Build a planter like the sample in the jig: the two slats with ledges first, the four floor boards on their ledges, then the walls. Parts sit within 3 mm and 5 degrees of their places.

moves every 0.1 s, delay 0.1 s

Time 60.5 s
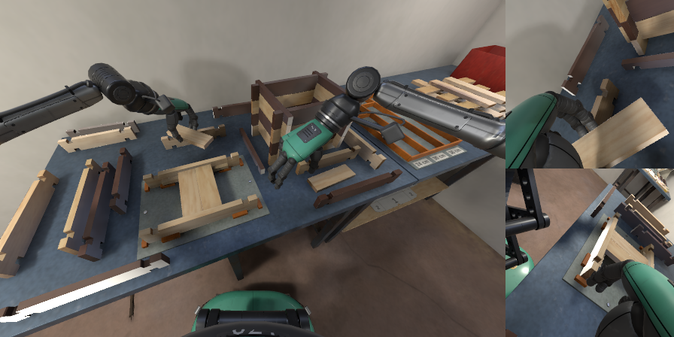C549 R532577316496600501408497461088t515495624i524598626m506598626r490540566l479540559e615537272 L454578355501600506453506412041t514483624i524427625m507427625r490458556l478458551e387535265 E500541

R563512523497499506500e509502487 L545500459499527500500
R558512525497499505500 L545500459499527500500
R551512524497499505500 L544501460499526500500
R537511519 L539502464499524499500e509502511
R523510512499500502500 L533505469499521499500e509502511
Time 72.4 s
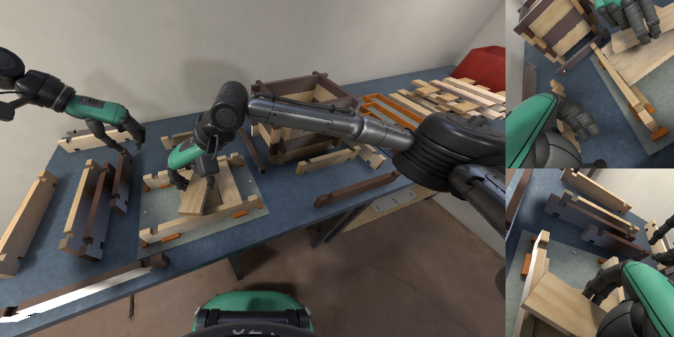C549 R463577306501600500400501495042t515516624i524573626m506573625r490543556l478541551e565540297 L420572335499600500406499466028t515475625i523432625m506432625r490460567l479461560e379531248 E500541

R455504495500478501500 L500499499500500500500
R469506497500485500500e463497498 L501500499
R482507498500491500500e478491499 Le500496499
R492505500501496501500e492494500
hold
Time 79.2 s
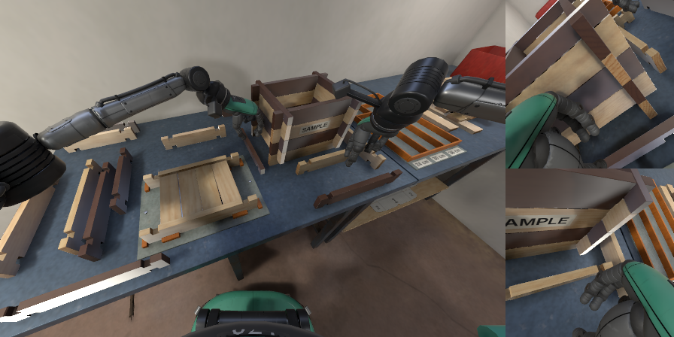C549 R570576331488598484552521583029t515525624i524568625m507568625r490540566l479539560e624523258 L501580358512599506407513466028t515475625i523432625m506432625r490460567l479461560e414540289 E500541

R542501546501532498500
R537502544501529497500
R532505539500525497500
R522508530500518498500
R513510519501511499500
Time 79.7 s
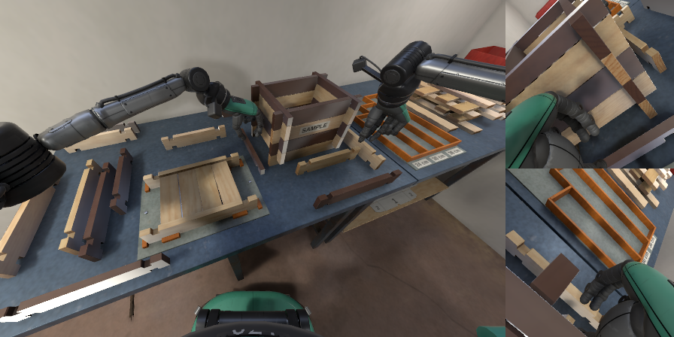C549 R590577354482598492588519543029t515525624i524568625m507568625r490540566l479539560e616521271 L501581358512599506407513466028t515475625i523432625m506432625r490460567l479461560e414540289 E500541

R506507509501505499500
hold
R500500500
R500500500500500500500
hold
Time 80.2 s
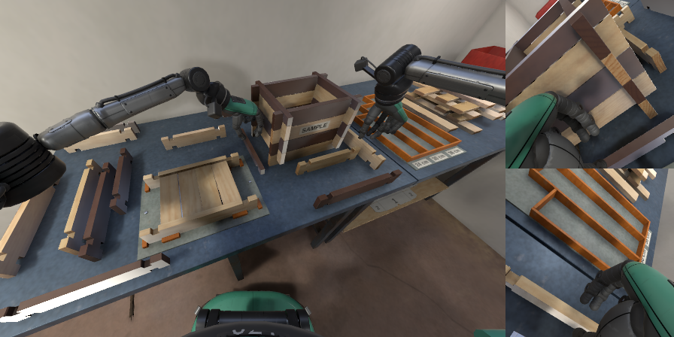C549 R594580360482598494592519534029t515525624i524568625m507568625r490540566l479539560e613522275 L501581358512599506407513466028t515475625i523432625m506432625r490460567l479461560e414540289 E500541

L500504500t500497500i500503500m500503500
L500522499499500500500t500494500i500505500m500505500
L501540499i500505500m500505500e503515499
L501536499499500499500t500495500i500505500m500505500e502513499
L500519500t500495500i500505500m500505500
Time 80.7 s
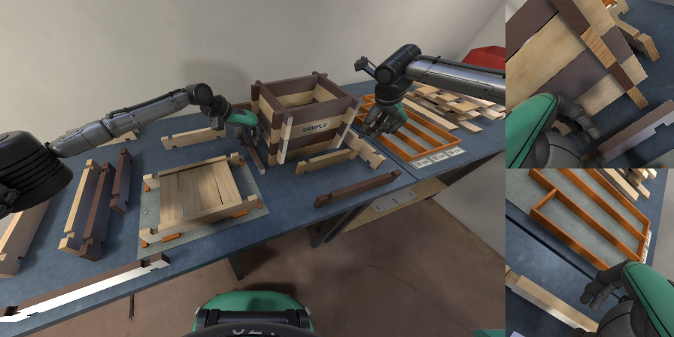C549 R594580360482598494592519534029t515525624i524568625m507568625r490540566l479539560e613522275 L502592358512599505407513466018t515469625i523437625m506436625r490460567l479461560e415543289 E500541

L500506500t500495500i500505500m500505500
L500503499t500495500i500505500m500505500
Lt501492497i500504498m500503498r500500499l500500499
Lt502484494i499507497m500506496r500500497l500500497
Lt502479491i498509496m499508495
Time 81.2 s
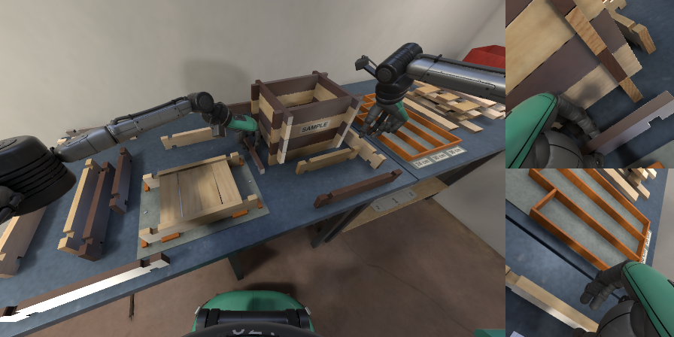C549 R594580359482598494592519534029t515525624i524568625m507568625r490540566l479539560e613522275 L502595358513599505407514466010t515466625i524441625m506441625r490460566l479461559e415545288 E500541

Lm499509496r500500497l501500497
Lt502480492i498510496m499510496r500500497l501499498
Lt503480492i498511496r500500497l501499498
Ll501501499
Ll501502499
hold
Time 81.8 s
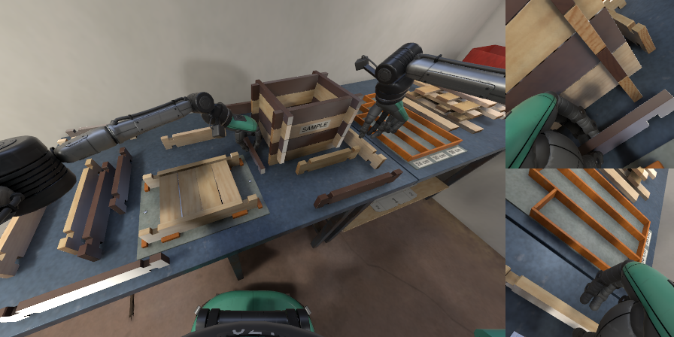C549 R594580359482598494592519534029t515525624i524568625m507568625r490540566l479539560e613522275 L502595358513599504407514466009t515465624i523441625m506441625r490460561l479460555e415545288 E500541

hold
hold
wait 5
L500493500
L500485500
L499475500
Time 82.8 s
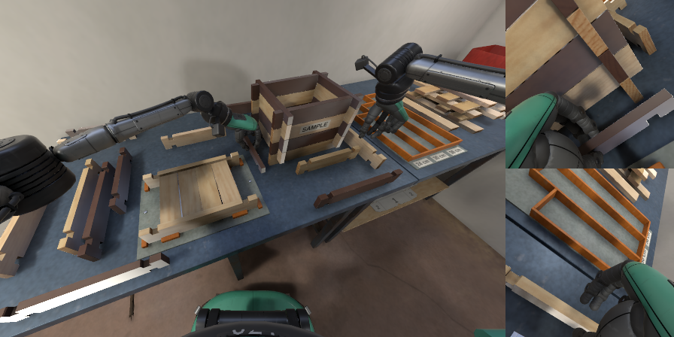C550 R594580359482598494592519534029t515525624i524568625m507568625r490540566l479539560e613522275 L502592358513599504407514466009t515465624i523441625m506441625r490460561l480462554e415544288 E500541

L497468500500498500500
L489467499500493500500
L479471500500486500500
L466482502500476500500e471482484
L456493505500468501500
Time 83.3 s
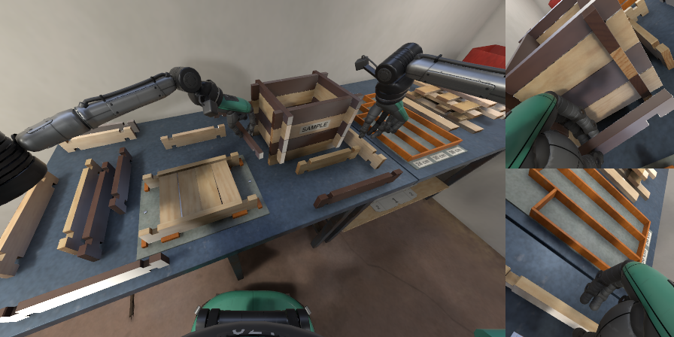C549 R594580359482598494592519534029t515525624i524568625m507568625r490540566l479539560e613522275 L495578358512599507413514452009t515465624i523441625m506441625r490460561l480462554e410538286 E500541

L453499511499463501500
L456501518499460500500
L462500526499459500500
L467500532500459500500
L473500540500459500500e521497518
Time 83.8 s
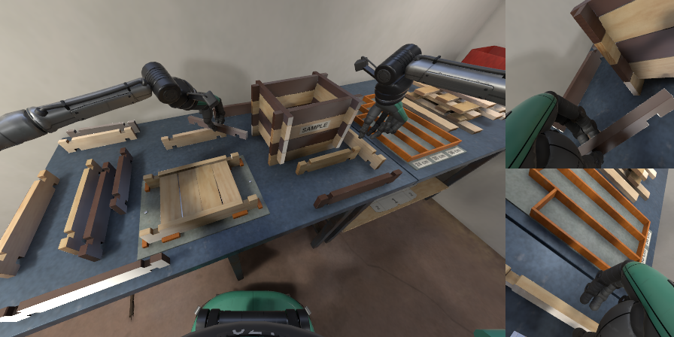C549 R594580360482598494592519534029t515525624i524568625m507568625r490540566l479539560e613522275 L472578368505599511465512407009t515465624i523441625m506441625r490460561l480462554e399533279 E500541

L479501545500459501500
L486508545499464501500
L492516540500471500500
L496521527500480500500
L499520515500489501500
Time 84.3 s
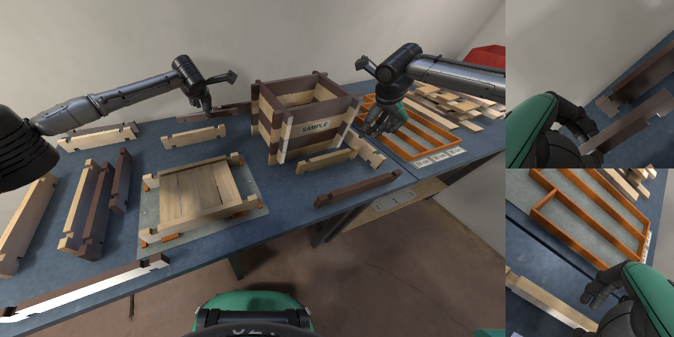C550 R594580359482598494592519534029t515525624i524568625m507568625r490540566l479539560e613522275 L462582389498599511527511404009t515465624i523441625m506441625r490460561l480462554e416534290 E500541

L500513506500495501500
hold
hold
hold
R499510502t500506500i500495500m500496500 L501508499
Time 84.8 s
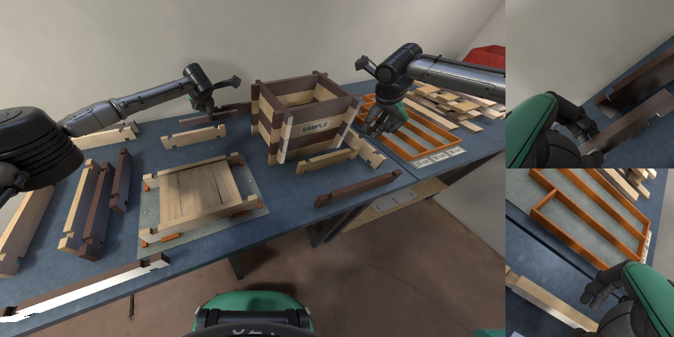C549 R594580359482598494592519534029t515525624i524568625m507568625r490540566l479539560e613522275 L462587392496599511533511406009t515465624i523441625m506441625r490460561l480462554e422536293 E500541

R499520504501500500500e497503503 L501516499
R499520503i500495500m500495500 L501518499
R500514501t500505500i500495500m500495500 L500514500
R500509499t500504500i500495500m500495500 L500510499
R500504500t500504500i500495500m500495500 L500505499
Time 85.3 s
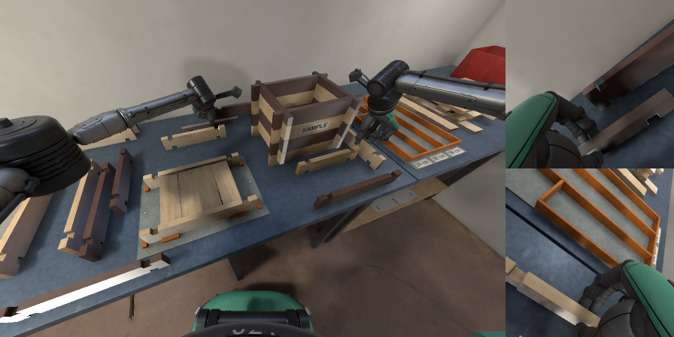C549 R594588361482598495592519534014t515533625i524561626m507561625r490540566l479539560e612525276 L463595392496599511533511406009t515465624i523441625m506441625r490460561l480462554e423540293 E500541

Rt499500500i500499500m500495500 L501502500
Rt500506498i500498499m500499499r500500499l500500499 L500501500
Rt501515495i499494498m499496498r500500497l500500498
Rt503523491i498490496m499493496l501500497
Rt503523492i498489496m499490496r500500497
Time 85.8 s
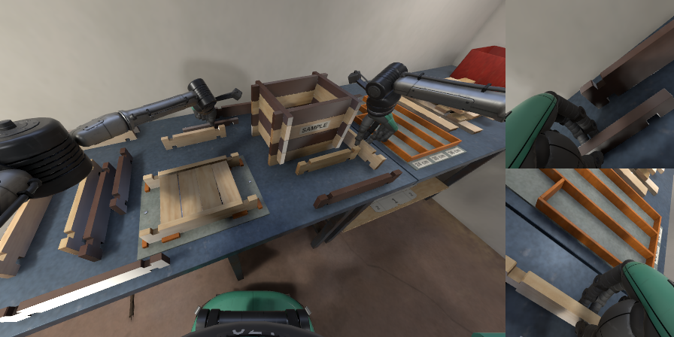C549 R593589361482598495592518534010t515534624i524559625m506560625r490540565l479539559e612525276 L463595392496599511533511406009t515465624i523441625m506441625r490460561l480462554e423540293 E500541

Ri498488496m499490495r500500497l501501497
Rt502521492l501499497
hold
Rm500490495
hold
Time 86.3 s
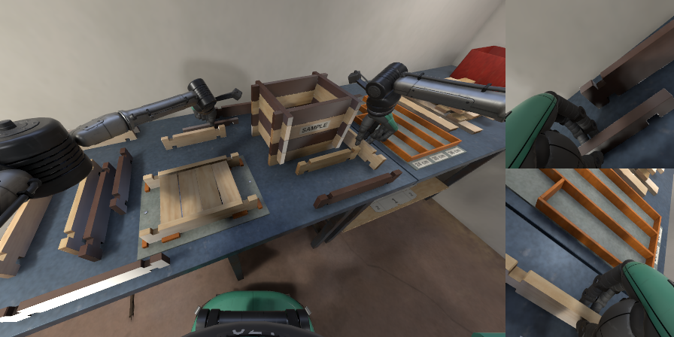C549 R593589361482598495592518534009t515536624i524559626m505559625r490540561l479538555e612525276 L463595392496599511533511406009t515465624i523441625m506441625r490460561l480462554e423540293 E500541

hold
hold
hold
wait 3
R500493499 Lt501490496i499506498m500505498l500501500
R500485500 L500499500t499500500i500501500m500501500l500500501
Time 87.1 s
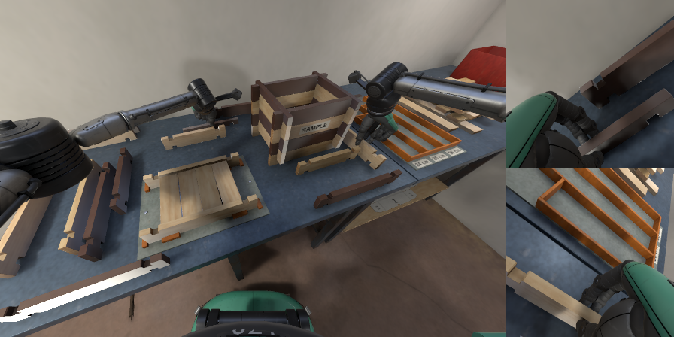C549 R594589361482598495592518534009t515536624i524559626m506559625r490540561l479538555e612525276 L463595392496599511533511406009t515465624i523441625m506441625r490460561l480462554e423540293 E500541

R499471500 Lt500501500i500499500m500499500l500499500
R499461500 Lt500501500i500498500m500498500l500499500
R499456500 Lt500501500i500497500m500497500
R500456500 L500497500t500502500i500497500m500497500
R500455500e497484501 L500492500t500507500i500493500m500494500r500500502l500500502
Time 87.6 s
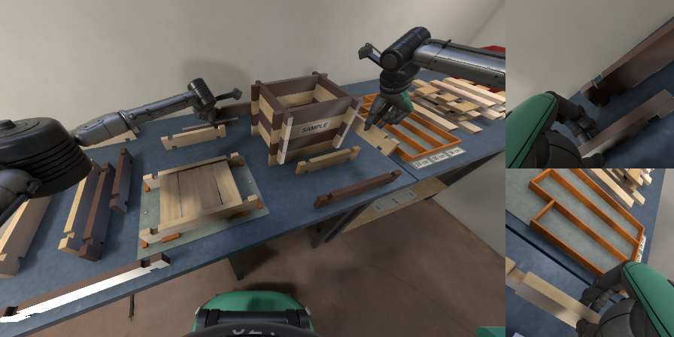C549 R593571361482598495592518534009t515536624i524559626m506559625r490540561l479538555e612520275 L463595392496599511533511406014t515468624i523438625m506438625r490460560l479461554e423540293 E500541

R500456500e496482501 L500485500m500494500e497491501
R500456500e495483501 L500478499r500500502e496487500
R499456500e494485503 L499472498r500500502l500500502
R495456498e492484502 L495473493500502500500r500500502
R489459496e492485502 L490478487499505500500r500500502
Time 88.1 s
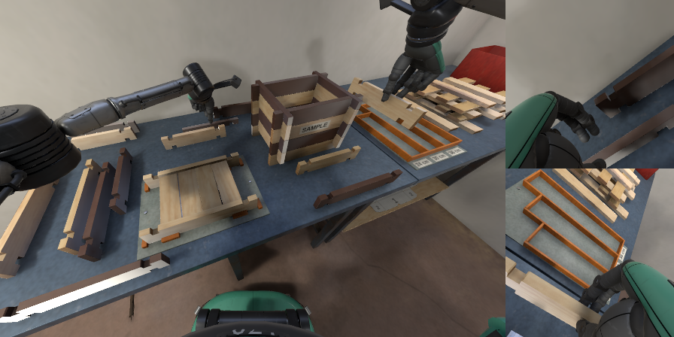C549 R593547361482598495592518535009t515536624i524559626m506559625r490540561l479538555e610512276 L462585391496599511533512406027t515474624i523432625m506432625r490460563l478462557e422535293 E500541

R476468491501500499500e493487502 L480483475498509499500r500500502l501500502
R462480485e493489503 L472488463497513499500
R451490480501501499500e492487502 L465491454497515499500
R444496477501501498500e488477500 L462493450497517499500l500499501
R442498476501500498500e483469499 L461493449496518499500
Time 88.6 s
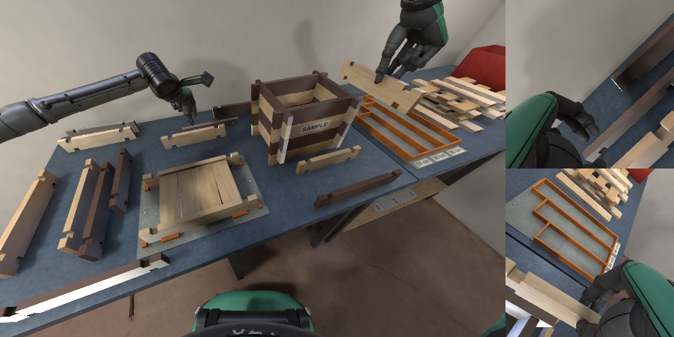C549 R575535353484599496593516534009t515536624i524559626m506559625r490540561l479538555e606504277 L449577374499600508513508401028t514474624i523432625m506432625r490460566l479462559e401532281 E500541

R442499476501500498500e477465499 L461495448496518500500
R442500476e472466500 L461495449496518500500
R443499476500501499500e468470502 L462494450496518500500
R443500476500500499500e465475504 L464494452496516500500
R442499477501500499500e461477504 L468494458496515500500
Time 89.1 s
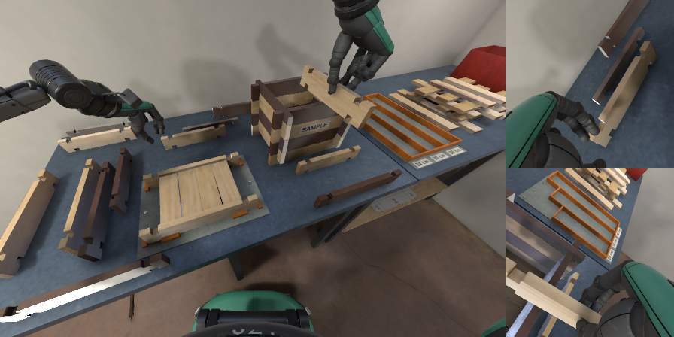C549 R544536340488599498593512534009t515536624i524559626m506559625r490540561l479538555e593488277 L429574347500600503480503402028t514474624i523432625m506432625r490460566l479461560e380529252 E500541

R442499477501500499500e460482505 L476494469497511500500
R442500477501500498500e456484503 L485494481498507500500
R442503477e452485501 L493496492
R443508478501500499500e452492502
R445521478501500499500e454501506
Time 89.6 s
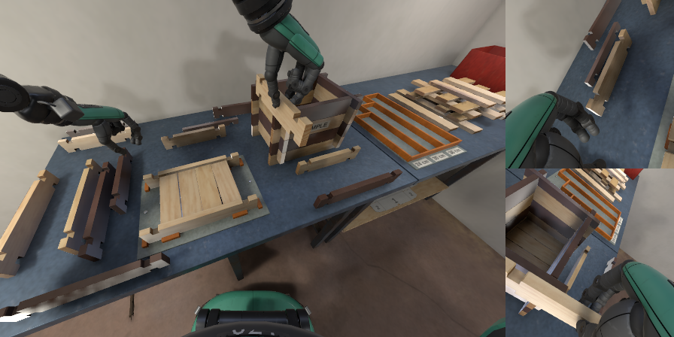C549 R513537327491600499594509534009t515536624i524559626m506559625r490540561l479538555e570478278 L420572335500600500467500406028t514474624i523432625m506432625r490460566l479461560e376527236 E500541

R449535479501500499500
R460540484
R474543489500500500500e479526518
R487550495e492537525 L501500499
R496555498e499542526
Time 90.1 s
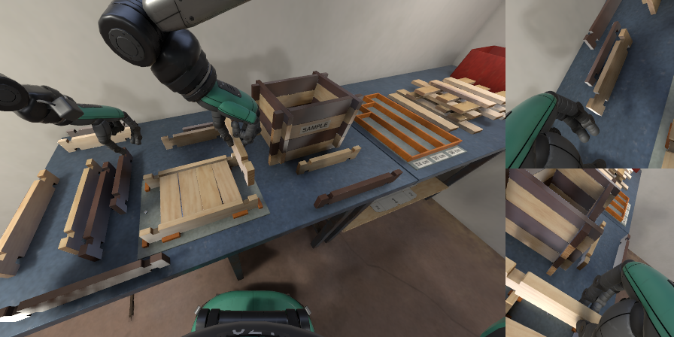C549 R492557318493600500594506533009t515536624i524559626m506559625r490540561l479538555e550484284 L420572335500600499467499406028t514474624i523432625m506432625r490460566l479461560e376527236 E500541

R500545499e501535519
R501528499501500500500e503525512
R501512500e503513506
Re502504502
R500500499
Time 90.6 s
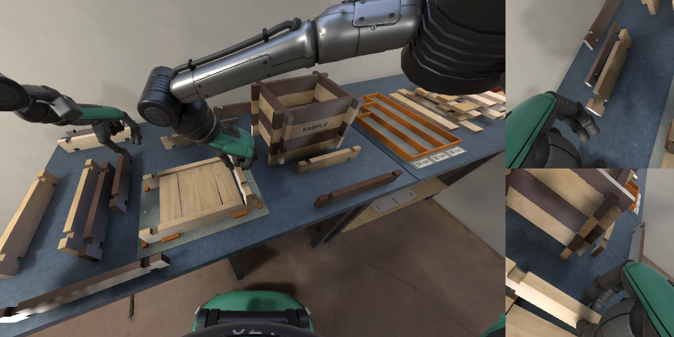C549 R492573318493600501594506533009t515536624i524559626m506559625r490540561l479538555e550500293 L420572335500600499467499406028t514474624i523432625m506432625r490460566l479461560e376527235 E500541

hold
hold
R500500498
R500502495500499500500 L500499500
R500503495
R500504497
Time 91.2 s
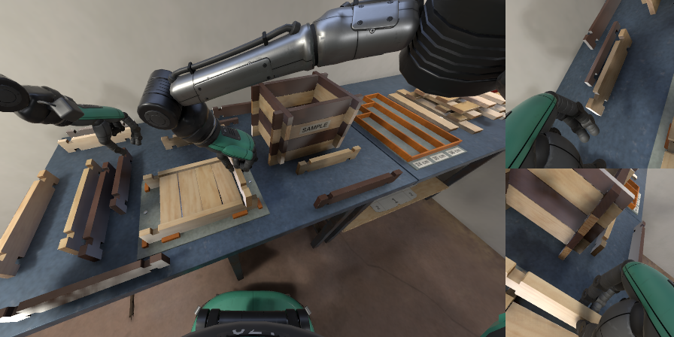C549 R492574317493600501594506534009t515536624i524559626m506559625r490540561l479538555e550500293 L420572335500600499467499406028t514474624i523432625m506432625r490460566l479461560e376527236 E500541

R500507499
R500511499e499511504
R500512499e501515506
R500511500e501514505
R500510499
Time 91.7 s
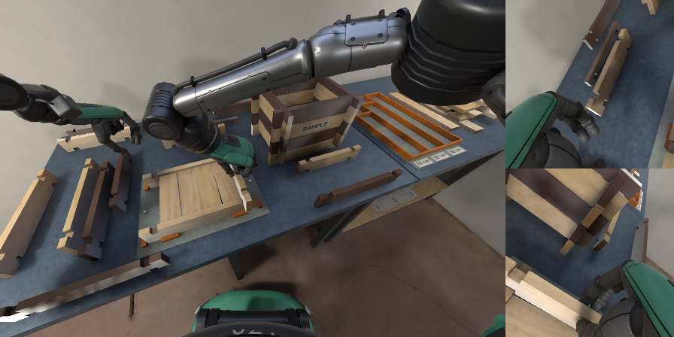C549 R492578317493600501594506534009t515536624i524559626m506559625r490540561l479538555e550504294 L420572335500600499467499406028t514474624i523432625m506432625r490460566l479461560e376527236 E500541

R499512499500500500500
R499508500
hold
hold
hold
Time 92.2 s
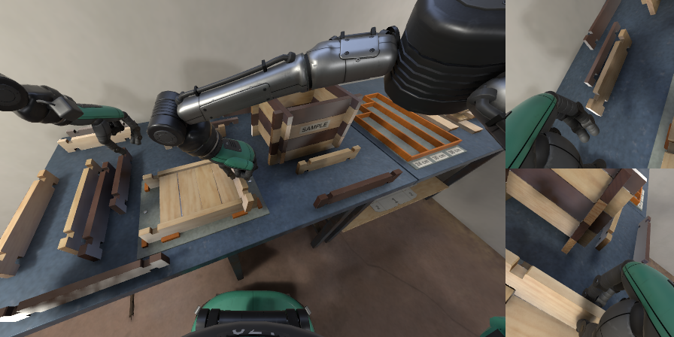C549 R492581317493600502594506534009t515536624i524559626m506560625r490540561l479538555e550506295 L420572335500600499467499406028t514474624i523432625m506432625r490460566l479461560e376527236 E500541

R499500499
R499496499
R500497500
hold
hold
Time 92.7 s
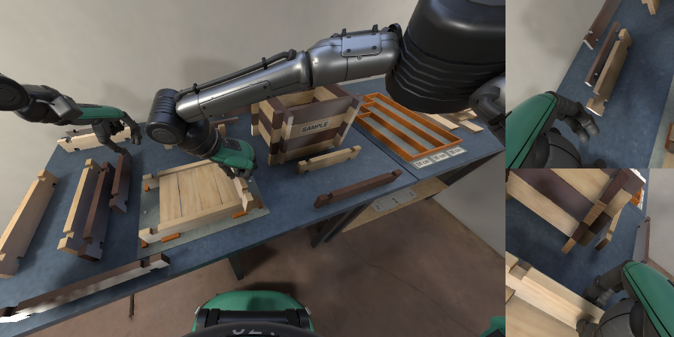C550 R492580316493600501594506534009t515536624i524559626m506560625r490540561l479538555e550505295 L420572335500600499467499406028t514474624i523432625m506432625r490460566l479461560e376527235 E500541

hold
R500499500
hold
R500499500501500499500
R499499499502500498500e498505501
R499499499502500497500e496508502
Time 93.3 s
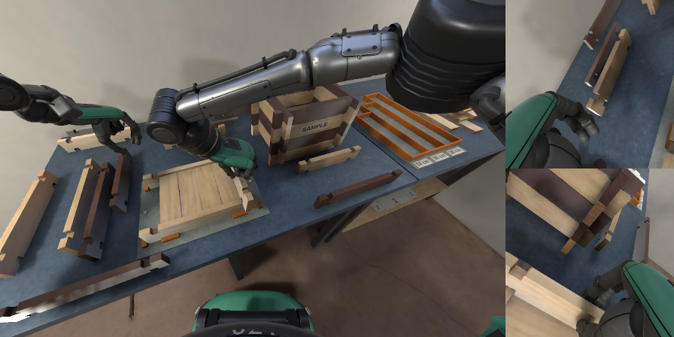C549 R492579317493600501594506534009t515536624i524559626m506560625r490540561l479538555e550505295 L420571335500600499467499406028t514474624i523432625m506432625r490460566l479461560e376527235 E500541

R499500499501500496500e494507501
R499500500501500495500e492508501
R498499500502500496500
R499501499502500496500e493508501
R499498500502500496500e494508501
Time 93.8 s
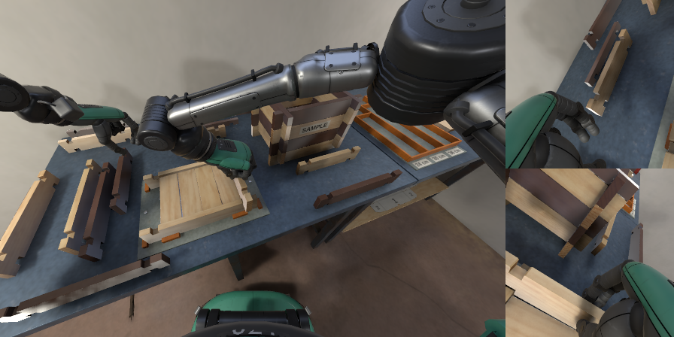C549 R492580317501600504594498534009t515536624i524559626m506560625r490540561l479538555e547509296 L420572335500600499467499406028t514474624i523432625m506432625r490460566l479461560e376527236 E500541

R499499499502500496500
R499500499502500496500e493510501
R499501499502500497500
R500503499502500499500e499510502
R501504500
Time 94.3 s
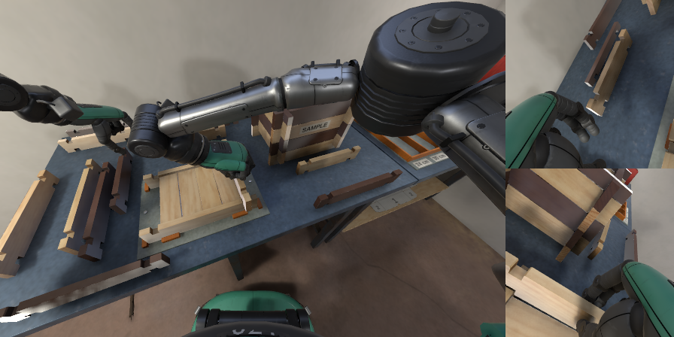C549 R491580316507599507594490534009t515536624i524559626m506560625r490540561l479538555e544514296 L420572335500600499467499406028t514474624i523432625m506432625r490460566l479461560e376527236 E500541

R501507500
R500508500
R500507499e499509501
R500505499
hold
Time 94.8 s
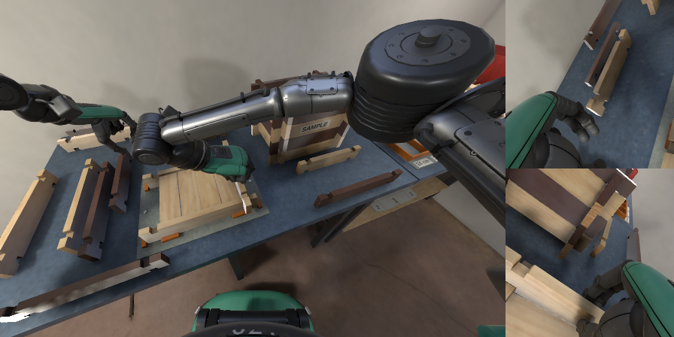C549 R491583317508599509594490533009t515536624i524559626m506560625r490540561l479538555e544517297 L420571335500600499467499406028t514474624i523432625m506432625r490460566l479461560e376527236 E500541

hold
hold
hold
hold
hold
hold
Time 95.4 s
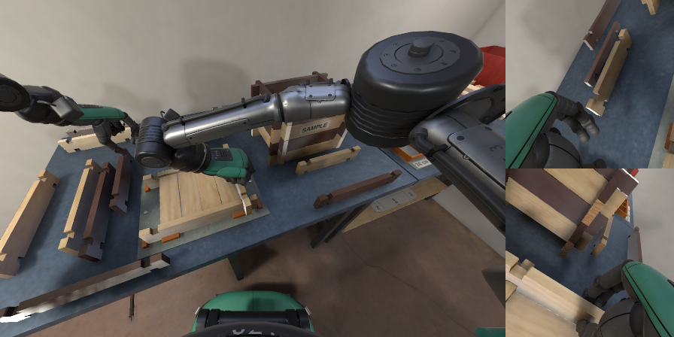C549 R491584316508599509594490533009t515536624i524559626m506560625r490540561l479538555e544518297 L420572335500600499467499406028t514474624i523432625m506432625r490460566l479461560e376527236 E500541

R499499499
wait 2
Rt502516495i498491497m500492497l500499500
R500498500t501505498i499497499m500497499l500499500
Rt500499500i500501500m500501500l500501500
Rt500499500i500501500l500501500
R500499499t500499500i500502500m500502500
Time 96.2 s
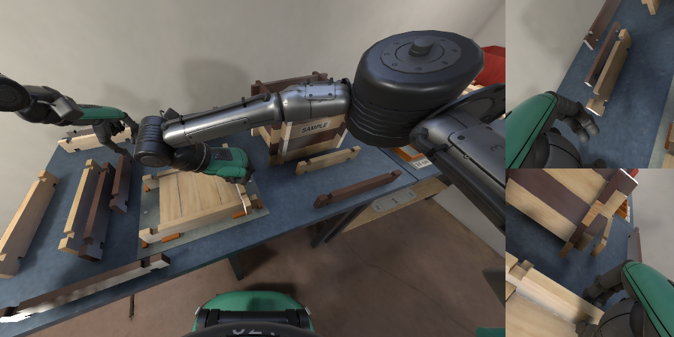C549 R491584316507599509594490533013t515534624i524561626m506561625r490540561l479538555e544518297 L420572335500600499467499406028t514474624i523432625m506432625r490460566l479461560e376527236 E500541

R500497499t500498500i500502500m500502500l501500500
R500492500t500494500i500506500m500506500r500500501l501500501
R500486500t500493500i500507499m500507500r500500502l501500502
R500478500t500494500i500505499m500505500l500500502
R502474500m500501500r500500502l500500502e500474495
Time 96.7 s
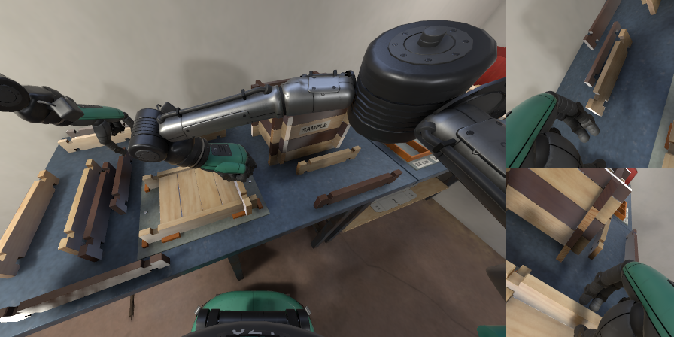C549 R491579316507599509594490533025t515528624i524567625m506568625r490540562l479538556e545516297 L420572335500600499467499406028t514474624i523432625m506432625r490460566l479461560e376527236 E500541

R508480501500498500500r500500502e508479497
R517490501500494500500r500500502l500500502e519484499 L501500500
R532497504499487501500r500500502e537483499 L504503504500498500500
R547498507498481501500e556480496 L509504510500495500500
R558500506498478501500l500501501e569485491 L518508519500490500500
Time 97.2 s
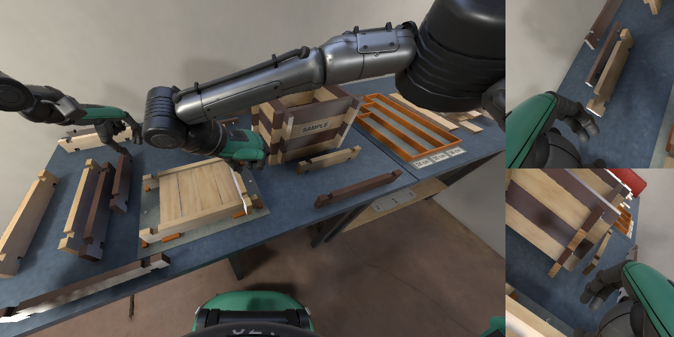C549 R501572318505599510588491546028t514526624i524569625m506568625r490540565l478538559e554505295 L421573336500600499469499405028t514474624i523432625m506432625r490460566l479461560e376527236 E500541

R563500506498476501500e580491483 L526508528500484500500
R564500507497475501500e584494472 L532507536500480501500
R563499508497474501500e583498460 L536506540501478501500
R563500506497474500500 L538508541501476501500
R563499506498475500500 L538507541501476500500
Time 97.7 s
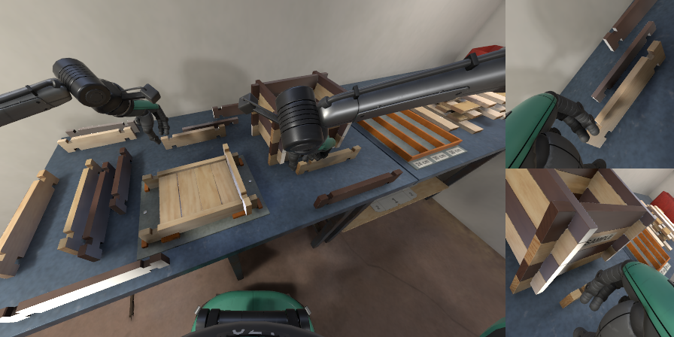C549 R534572322499600507558495581028t514526624i524569625m506568625r490540566l478539559e595500283 L436577353500600499501499400028t514474624i523432625m506432625r490460566l479461560e382529257 E500541

R563499506498475501500 L534507538501479500500
R563500506498474501500 L529507532500482501500
R563500506498474500500 L521507523500487501500e530500528
R563500507498474499500 L512506514501492500500
R563500507498474499500 L504504506501496500500
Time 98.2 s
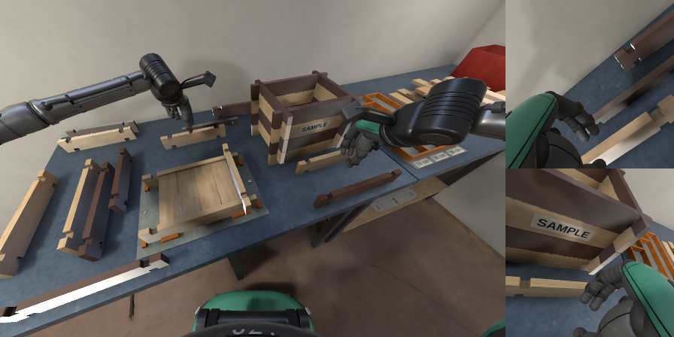C549 R570572326496600503510498600028t514526624i524569625m506568625r490540566l478539559e630522239 L451581370500600499534499406028t515474624i523432625m506432625r490460566l479461560e402532282 E500541

R562500507498474499500 L501502502
R558500507499475499500
R552499506499478499500
R538499504499484499500
R523499503500490499500
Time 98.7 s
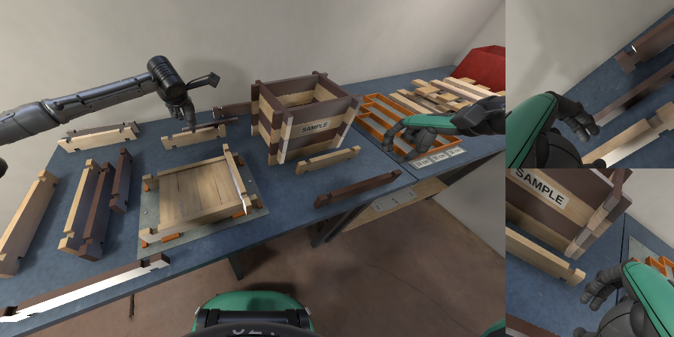C549 R598571330497600500472499596028t514526624i524569625m506568625r490540566l478539559e632530227 L452582371500600499535499406028t515474624i523432625m506432625r490460566l479461560e403532283 E500541

R510500501500495499500
hold
hold
L500510500t500498500i500502500m500503500
L499519500500500501500t500496500i500505500m500505500
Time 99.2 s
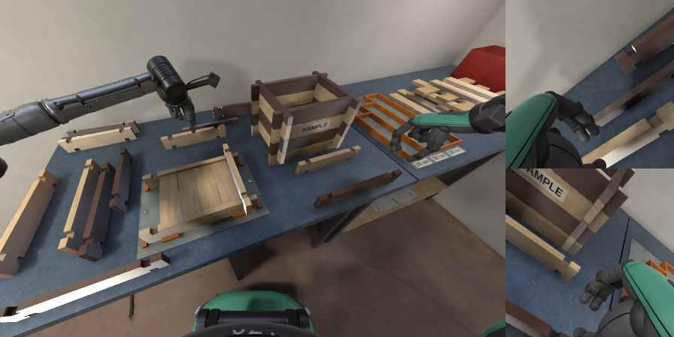C549 R602571330498600500466500594028t514526624i524569625m506568625r490540566l478539559e632530227 L452582371500600499535499406028t514474624i523432625m506432625r490460566l479461560e403532283 E500541

L500520499
L500515499t500496500i500505500m500505500
R500499500 L500510499t500497500i500505500m500505500
L500504500t500497500i500505500m500505500
Lt500497500i500505500m500505500
